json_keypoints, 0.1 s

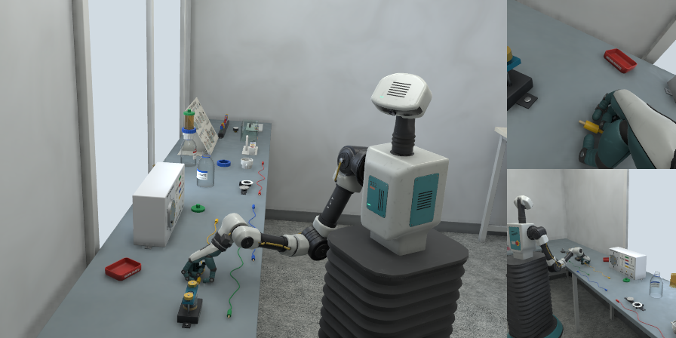R 522 -301 -4, 15 25 -96, 86 -52 0, 14, tips 17 26 106, 17 68 107, 6 43 74, -10 41 66, -21 39 60. Base. Camera 1076 1071 896, -45 -84 -32, -89 46 5
{"arm": {"points": [503.4, -330.8, 111.0, 506.9, -292.3, -3.9, 536.3, -310.1, -3.8], "thumb": [17.1, 26.2, 106.2], "index": [17.3, 67.8, 107.1], "middle": [6.1, 43.4, 74.3], "ring": [-9.6, 40.5, 66.0], "little": [-21.2, 39.4, 59.7]}, "base": [0.0, 0.0, 0.000]}

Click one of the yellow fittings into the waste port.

{"arm": {"points": [503.4, -330.6, 110.7, 508.5, -293.2, -4.3, 534.7, -308.9, -4.2], "thumb": [17.1, 29.7, 106.2], "index": [17.3, 64.8, 107.1], "middle": [6.1, 43.5, 73.9], "ring": [-9.7, 40.6, 66.0], "little": [-21.0, 39.4, 59.7]}}
